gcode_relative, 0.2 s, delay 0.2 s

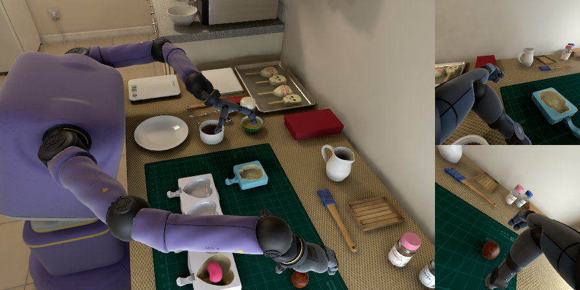R 678 -647 83, 0 1 -100, 98 -18 0, 83, tips 17 -18 101, 26 99 102, 7 99 102. L 661 -149 95, 7 -64 -76, -100 -6 -3, 83, tips 17 27 95, 26 -108 96, 7 -108 96. Camera 409 -924 768, 17 72 -68, 97 -24 0

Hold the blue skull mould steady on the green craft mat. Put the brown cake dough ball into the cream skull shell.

T1 G91 G1 X0.1 Y0.1 Z0.0
T2 G91 G1 X3.2 Y-34.8 Z-7.5 A-1.6 B0.7 C-0.1 S82.6
